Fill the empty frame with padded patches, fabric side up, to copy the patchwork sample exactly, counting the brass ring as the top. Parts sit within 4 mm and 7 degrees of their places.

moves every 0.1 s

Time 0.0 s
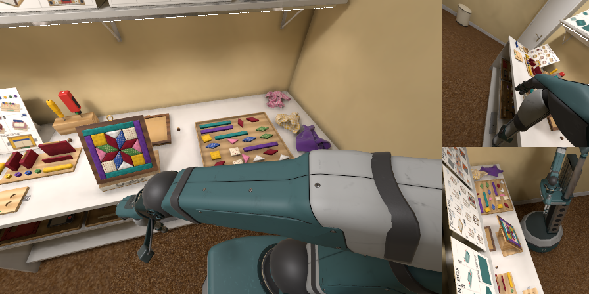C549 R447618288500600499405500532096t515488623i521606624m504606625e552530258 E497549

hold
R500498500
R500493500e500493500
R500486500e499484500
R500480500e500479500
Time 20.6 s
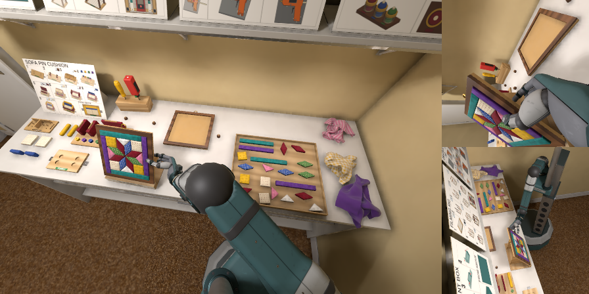C558 R423666341405482525511556582021t516522625i516572625m506543573e493580278 E546558

hold
hold
hold
R501501500
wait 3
R508500499500501500500
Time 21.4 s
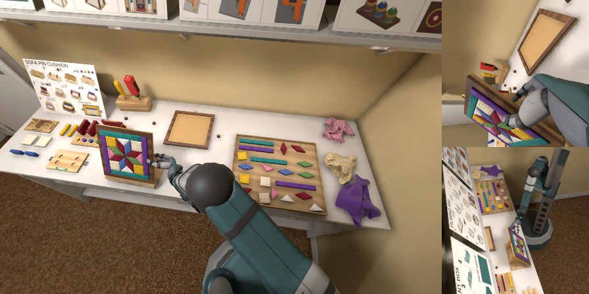C558 R424666341405482525511556582021t515522625i516572625m506543574e493581279 E546558

R516500497
R525499496501502496500
R531499496502502492500
R538499498502503488500
R543501500502503485500
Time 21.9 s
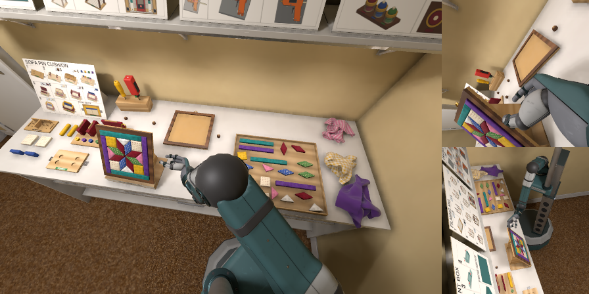C558 R441667340405495529523551583021t515522625i516572625m506543574e499574280 E546558

R546501501501503483500
R547502502500503482500t500501500
R547502503499502481500t500505499i500496499
R546503504499502481500t500502500i499497500
R545503505498501482500t500505499i500495499
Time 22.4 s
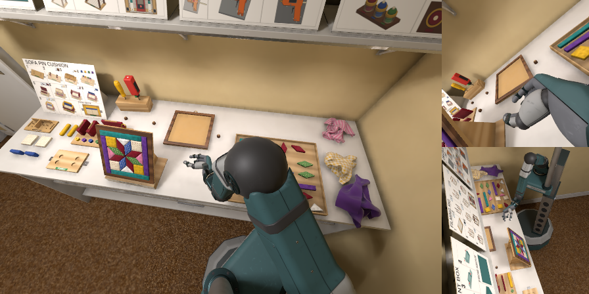C558 R466669341410527533542541581017t515525624i515569625m506543574e511562280 E546558

R545503506497501481500t500499500i500500501
R545504506497500481500t500499500
R545504507497499482500
R544504508496499482500
R544505508495498482500
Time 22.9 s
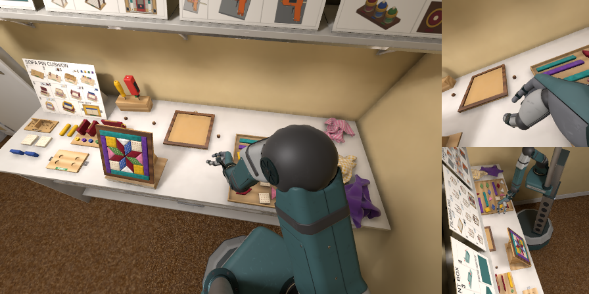C558 R490673344424558529553530579017t515525624i515570626m506543574e525553279 E546558

R544505507495496482500
R543505508496495482500
R542506508496494483500
R542506508496493483500
R541506508496491483500
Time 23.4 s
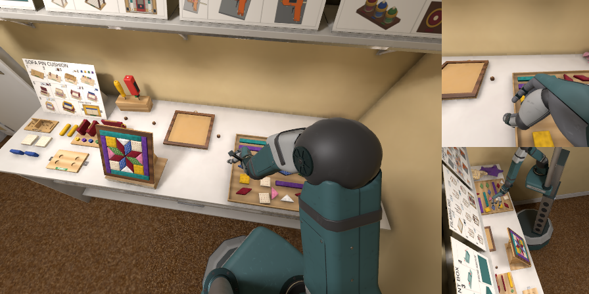C558 R513677347445582516552519584017t515525624i515570626m506543574e536549279 E546558

R540507508497490484500
R539507508498490485500
R538508507498489485500
R537508507498488485500
R537508507499488486500
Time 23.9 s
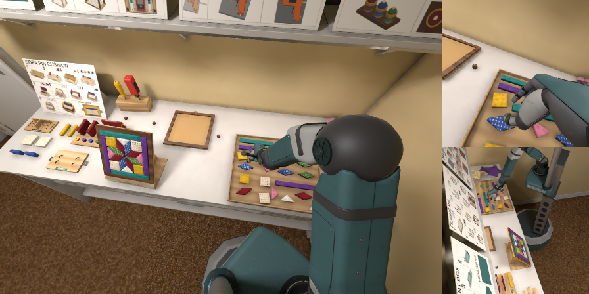C558 R532681350466594504539511592017t515525624i515570626m506543574e545551282 E546558

R538509507500488486500
R539510506500489486500
R538510505501490487500
R535511504501491488500
R532510505501492490500
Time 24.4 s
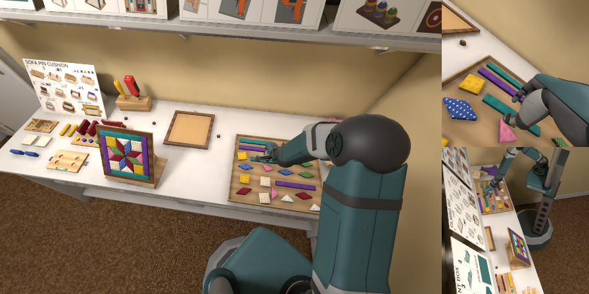C558 R554688354491600499519502598017t515525624i515570626m506543574e553555286 E546558

R530510504501494492500
R525508502501496494500
R520507501501498495500
R511504501
R504501500
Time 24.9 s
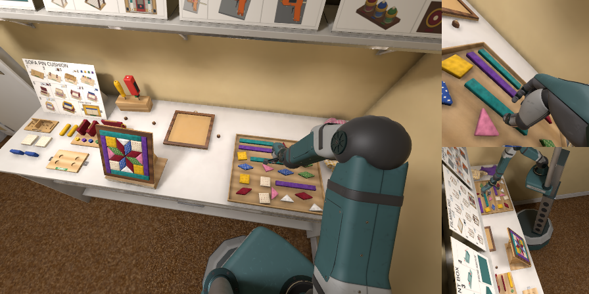C558 R564691355500600500514500599017t515525624i515570626m506543574e558559289 E546558

hold
hold
R499506500
R498513500
R498515500
R499513500
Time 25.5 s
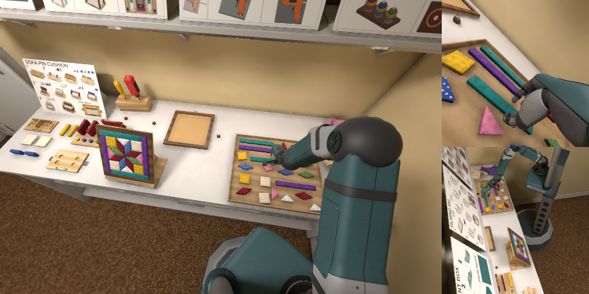C558 R564696354500600500514500599017t515525624i515570626m506543574e559562291 E546558

R500507500500500500500
R500502500
hold
Rt500504500i500493499
hold
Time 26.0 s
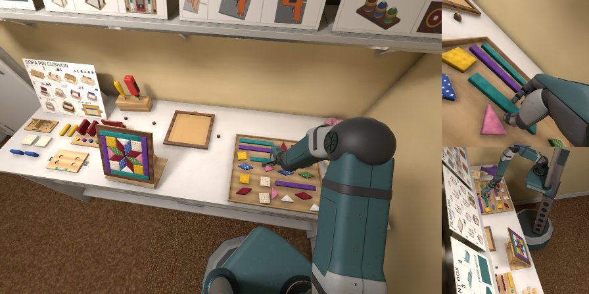C558 R564698355500600500514500599013t515526624i515566625m506543574e559564292 E546558

Ri500494500
Rt500503500i500496500
Rt500502499i500498499
Rt501505499i501495498m500500497
R500499500
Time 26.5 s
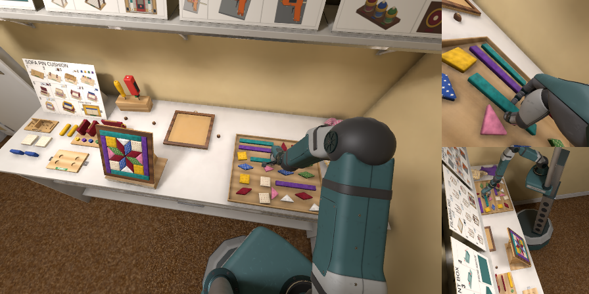C558 R564698355500600500514500599010t515528624i516563625m506544572e559564292 E546558

R500493500t500506499i500494499m500500497
R500485500i500495499m500500497
R499476502500499500500t500506499m500500497
R495472507500498500500i501494499m500500497
R486475518500496500500
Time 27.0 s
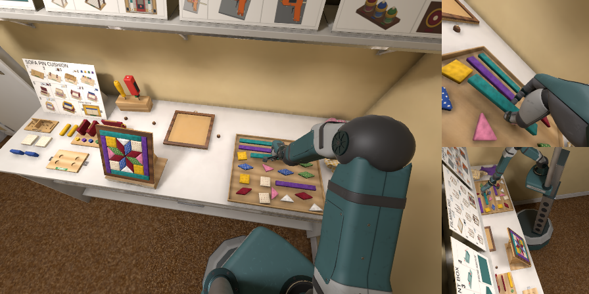C558 R562687357500600500512500599010t515528624i515563626m507544568e557557288 E546558

R476480529500495500500i501494498m500500497
R470487537500494500500
R467494541500493500500
R466498541500493500500
R465499542500494500500
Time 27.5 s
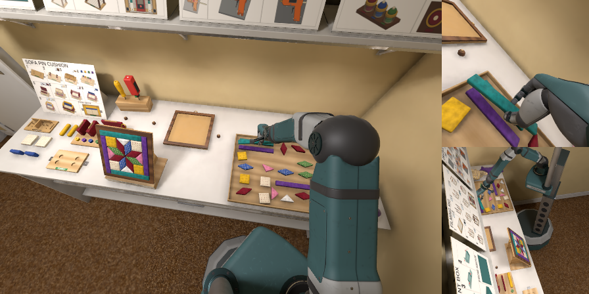C558 R546682378500600499500501600010t515528624i516562625m507544565e550561291 E546558

R465500542501494500500
R465500542501495500500
R466500541501495501500
R466501541501495500500
R467504539501495500500
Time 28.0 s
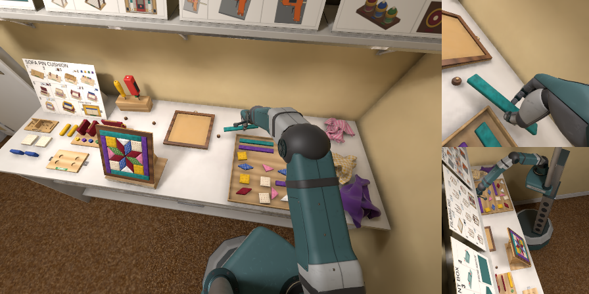C558 R528683401500600499490501599010t515528624i516562625m507544565e542577300 E546558

R470508536501496500500
R477516528
R484524520501499501500
R491527510
R498525503
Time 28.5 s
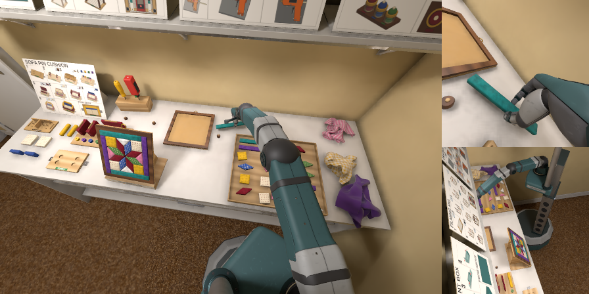C558 R518693412500600499486501599010t515528624i516562625m507544565e537600306 E546558

R501520500
R501515500
R500509500500503502500
R501503500500506504500
R502500500500508506500
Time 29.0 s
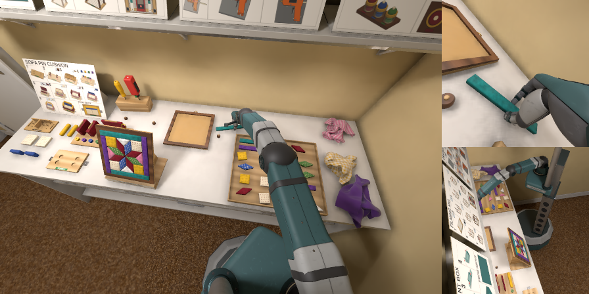C558 R519699412496600500492500600010t515528624i516562625m507544565e537605306 E546558

R502500500500511508500
R502500500500513509500
R502500499500514510500
R502500499501514511500
R503501499502514511500
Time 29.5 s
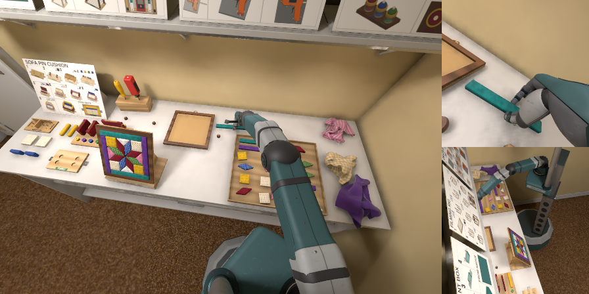C558 R519699412477597504517500599010t514528624i516562625m507544565e538603306 E546558

R503501498503514512500
R502501498503514512500
R502501498503513511500
R502501499504511510500
R502501499504509509500t502507499i500495499m500501499
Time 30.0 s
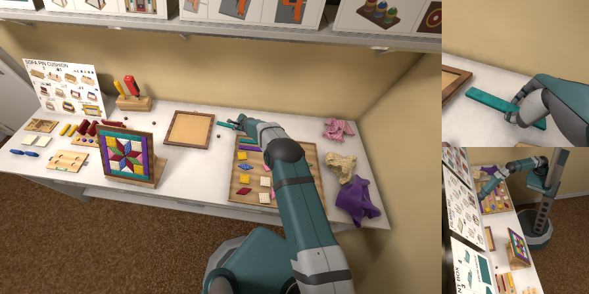C558 R519699412460590518540499592010t514528624i516563625m507544565e539599306 E546558

R502501498504508508500
R501501498503507507500
R501500499502505506500
R500500500502503503500
R500500500501501501500
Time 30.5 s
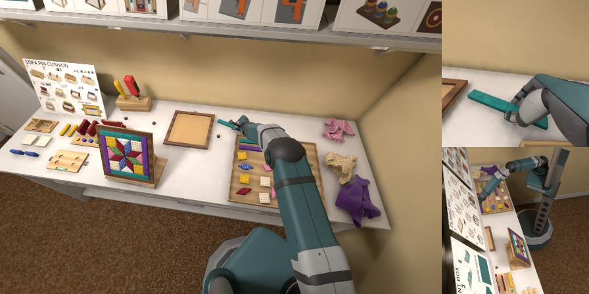C558 R519699412453585526548500588010t515529624i515564625m507545564e540598306 E546558

hold
hold
R500500500500501501500
R500500499501502502500
R501501499502502502500
R501500499501502502500t501504499i501495499
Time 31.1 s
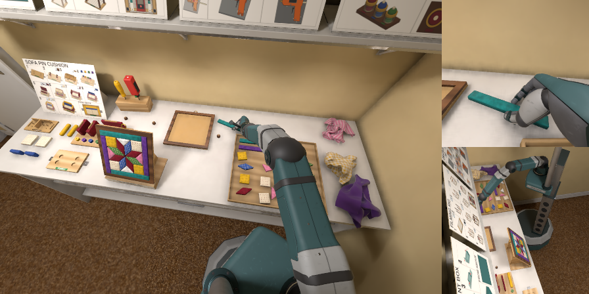C558 R519699412452583528550500586010t515529624i515564625m507545564e540598306 E546558

R500500500t500501500i500498500
Rt500499500i500501500
Rt500497500i500503500
Rt500496500i500504500
Rt500497500
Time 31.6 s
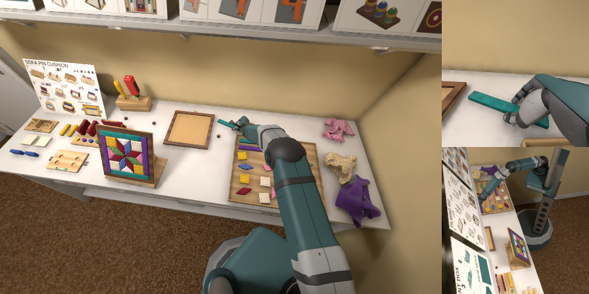C558 R519699412451583529551500586016t515525625i515567626m507545564e540598306 E546558

Rt500499500m500499503
Rm500498504
Rm500499506
R500499500499498498500
R500498500499497497500t500506500i500493500m499501506
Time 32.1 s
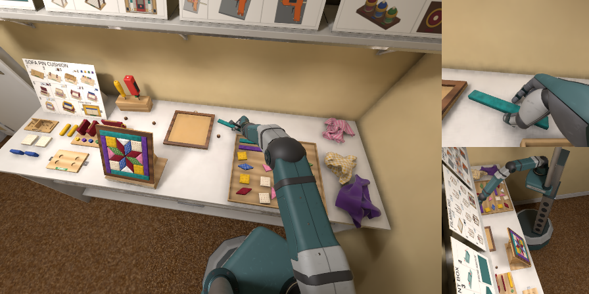C558 R519699412453584527550500587015t515525625i515568626m507543571e540598306 E546558

R500498500499498498500
Rt500506500i501493500
Rt500502499i500496499m500500501
Rt500506498i501492497m500500498
Rt500507498i501491497m500500497
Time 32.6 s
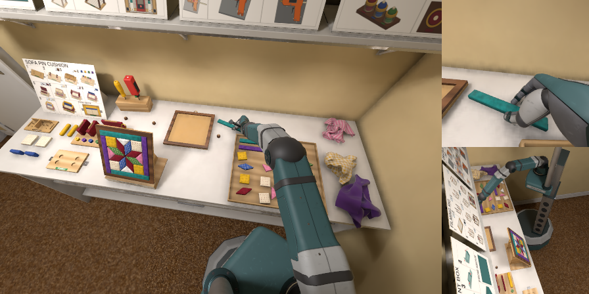C558 R519699412453585526549500587010t515528625i515562625m506544573e540598306 E546558

Rt501509498m500500497
Rt501508498m500500497
Rm500500497
Rm500500497
hold
R500498500m500500497
R500492500
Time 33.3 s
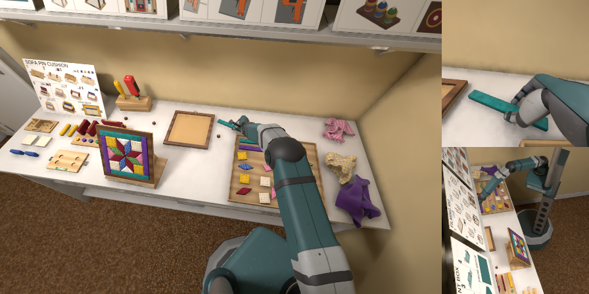C558 R519699412453585526549500587010t515528624i515562625m506544568e540597306 E546558

R500484500m500500497
R498475499
R494471497500499500500
R481472492500497500500
R467477485500495500500
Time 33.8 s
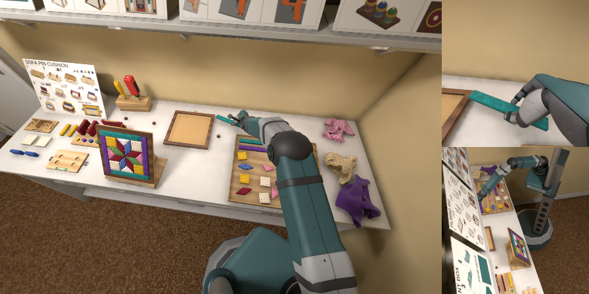C558 R515686410453584525547500588010t515528624i515562625m506544565e538587303 E546558

R456486481500493500500
R452493479500492500500
R450498479500492500500
R449499478500492500500
R448500478500492500500
